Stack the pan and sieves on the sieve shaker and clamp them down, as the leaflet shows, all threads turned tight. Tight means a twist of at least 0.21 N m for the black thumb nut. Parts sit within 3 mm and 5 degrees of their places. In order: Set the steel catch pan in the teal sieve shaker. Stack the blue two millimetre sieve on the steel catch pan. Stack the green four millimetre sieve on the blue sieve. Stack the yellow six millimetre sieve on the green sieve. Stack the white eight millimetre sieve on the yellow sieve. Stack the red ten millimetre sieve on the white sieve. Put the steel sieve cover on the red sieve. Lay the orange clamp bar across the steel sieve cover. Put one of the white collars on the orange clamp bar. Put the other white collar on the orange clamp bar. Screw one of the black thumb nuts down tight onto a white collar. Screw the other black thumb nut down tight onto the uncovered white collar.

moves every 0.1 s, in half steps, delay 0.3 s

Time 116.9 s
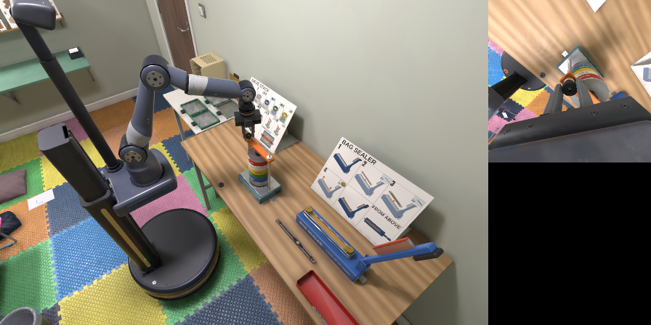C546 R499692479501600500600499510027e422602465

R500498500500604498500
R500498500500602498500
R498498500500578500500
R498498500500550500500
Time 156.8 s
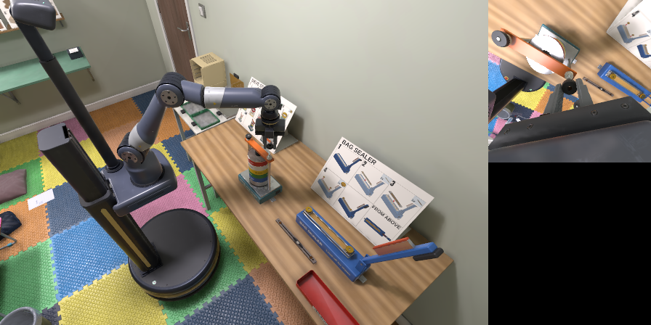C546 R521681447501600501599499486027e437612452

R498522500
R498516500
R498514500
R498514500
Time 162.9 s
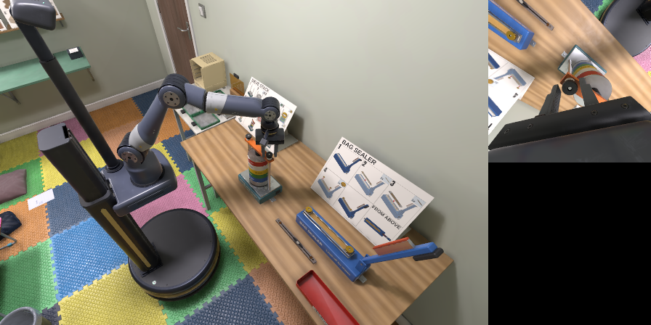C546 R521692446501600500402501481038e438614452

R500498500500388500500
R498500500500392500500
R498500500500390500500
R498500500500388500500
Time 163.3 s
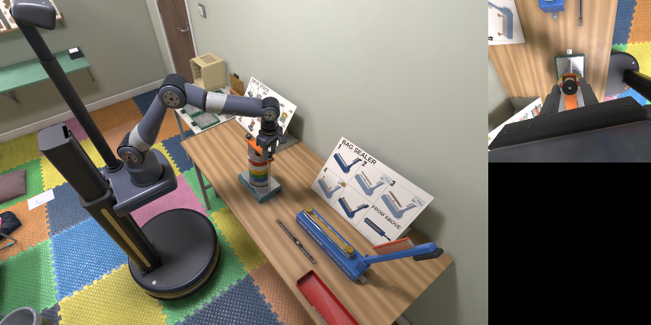C546 R521691446501600500447501415038e438614452

R498498500500390498500
R498498500500390498500
R498498500498388500500
R498498500498388500500
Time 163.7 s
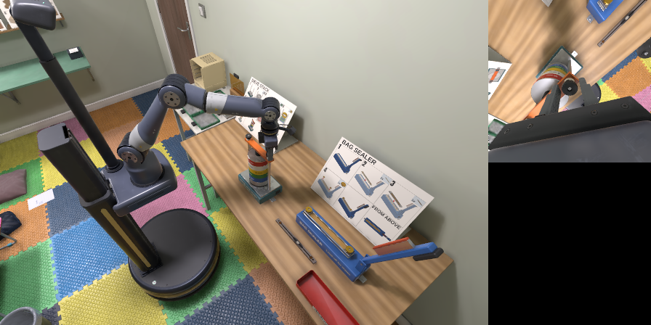C546 R521692446501600501526500403038e438614452

R498498500500388500500
R498498500500390500500
R498500500500388500500
R498500500500388500500
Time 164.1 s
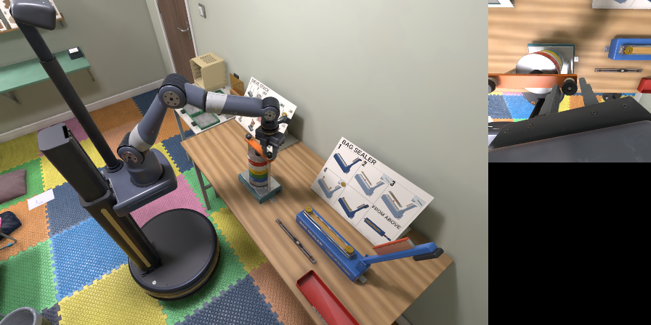C546 R521691447501600500583499445038e438614452

R498498500500390500500
R498498500500388498500
R498498500500390498500
R498498500500392500500
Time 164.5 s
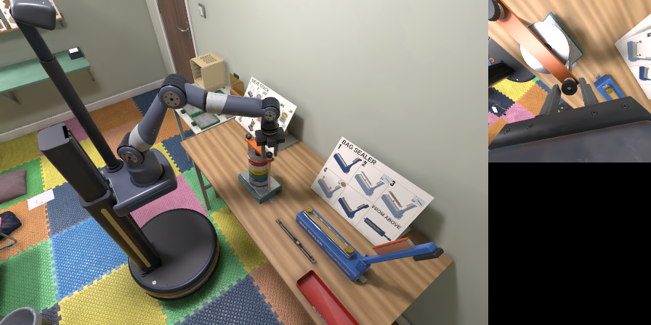C546 R521692446501600500594499535038e439614452

R498498500498412500500
R498500500500440498479
R498498500500488500500
R498498498500536500500
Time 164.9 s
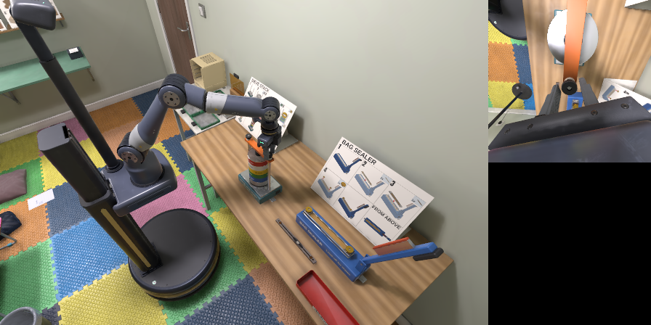C546 R521692447501600500544500590038e438614452

R500498500500576500500
R500498500500600500500
R500498500500608500500
R500498500500610500500
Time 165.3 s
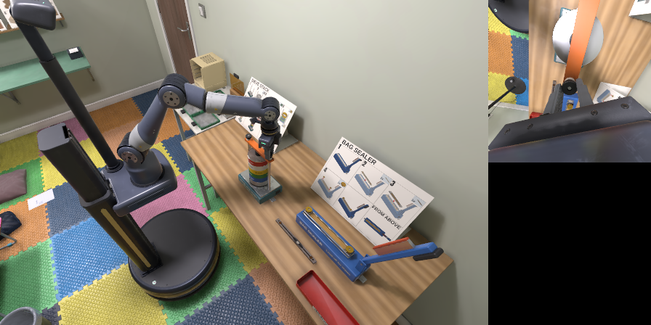C546 R521692446501600500553499585027e438614452

R500498500500612500500
R500498500500610500500
R500498500500612500500
R500498500500612500500
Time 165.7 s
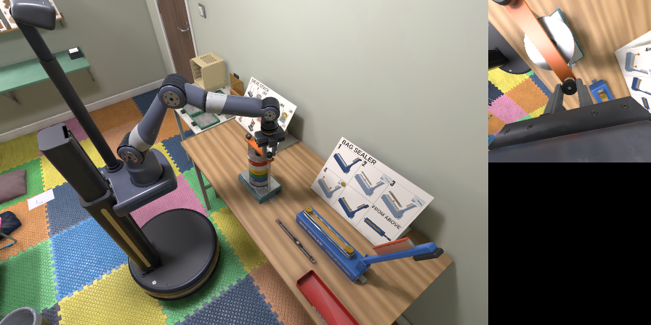C546 R521692446501600500599499511027e438614452

R500498500500612498500
R500498500500610498500
R500498500500610500500
R500498500500610500500
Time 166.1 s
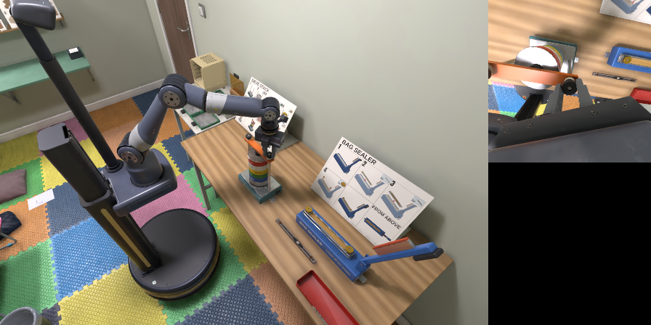C546 R521692446501600500581499442027e438614452

R500498500500612500500
R500498500500610498500
R500498500500608498500
R500498500500612500500
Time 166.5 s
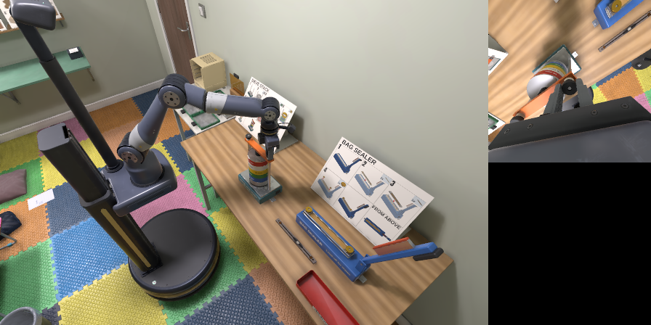C546 R521692446501600500501500400027e438614452

R500498500500612500500
R500498500500610498500
R500498500500612500500
R500498500500610500500
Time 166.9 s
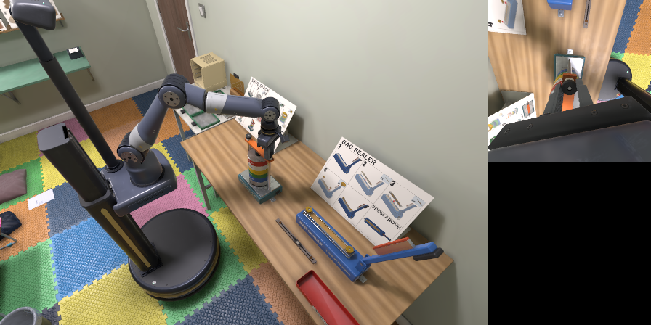C546 R521692446501600500428501431027e438614452

R500498500500612498500
R500500500500610498500
R500500500500612500500
R500500500500612500500
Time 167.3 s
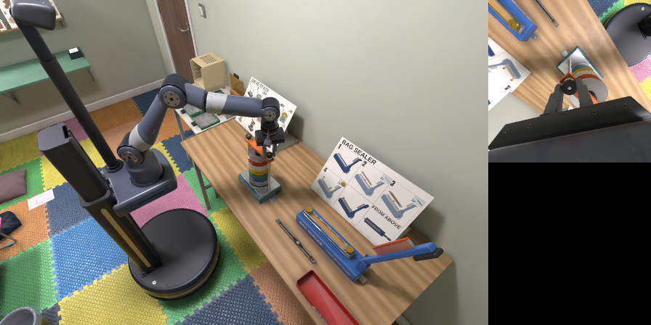C546 R521692446501600500400501496027e438614452

R500500500500612498500
R500500500500606498500
R500498500500586500500
R500498500500564500500
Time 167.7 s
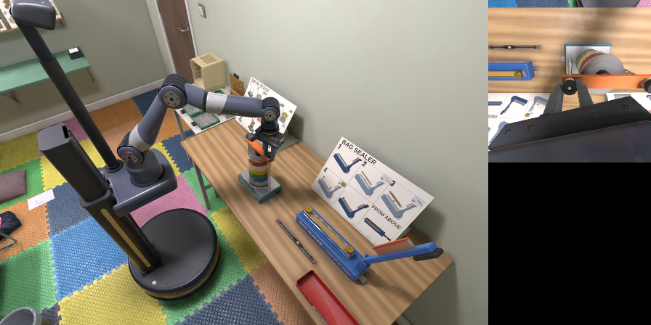C546 R521692446501600500438500578027e438614452

R500498500500534498500
hold
hold
hold
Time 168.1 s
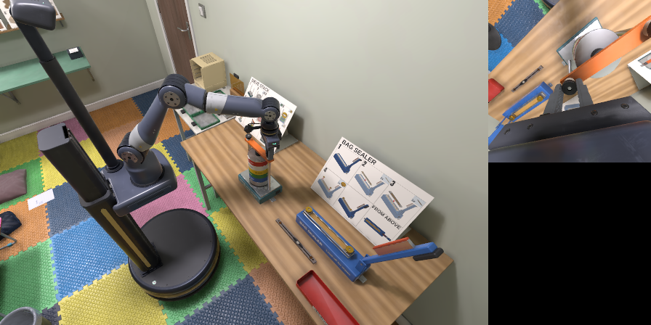C546 R521692446501600500480500598027e439614452

R500498500500476500511
R500498500500450500500
R498500500500422500500
R496500500500402498500
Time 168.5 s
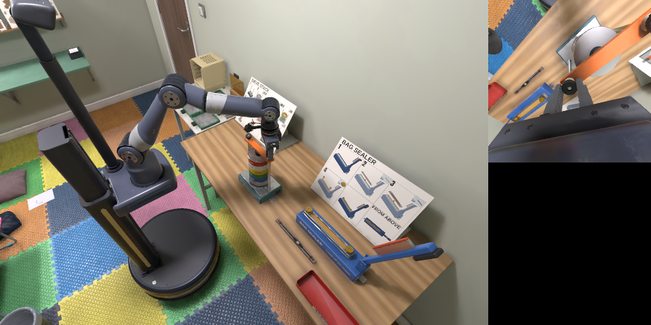C546 R521692446501600500481500598029e438614452

R498498500500390498500
R498498500500390500500
R498498500500388500500
R498500500500388500500
